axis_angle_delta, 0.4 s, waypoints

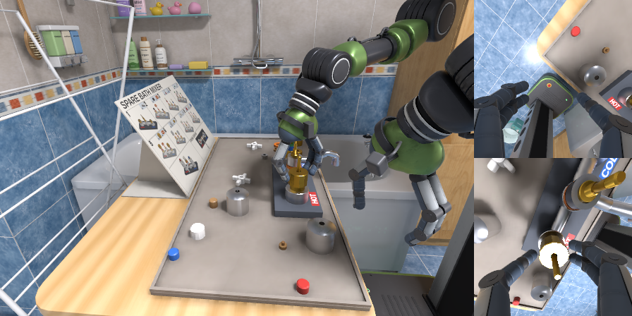R 491 86 105, -8 -4 -100, -86 -51 9, 48, tips 0 -33 146, 12 32 146, -12 32 146. L 380 295 143, 0 0 -100, 61 -79 0, 74, tips 0 46 145, 12 -45 146, -12 -45 147. Base. Camera 567 650 406, 11 -90 -43, -99 -11 -3

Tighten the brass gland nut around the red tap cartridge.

right position: -0.1 0.0 -0.1; rotation: 0.00 0.01 -1.00 16.2; gripper: 3.7; thumb: 0.0 0.5 -0.1; index: 0.0 -0.6 0.0; middle: 0.0 -0.7 0.0
left position: 0.0 0.0 0.0; rotation: 0.72 -0.68 -0.09 0.4; gripper: 7.4; thumb: 0.0 0.0 0.0; index: 0.0 0.0 0.0; middle: 0.0 -0.1 0.0
base: 0.0 0.1 0.0
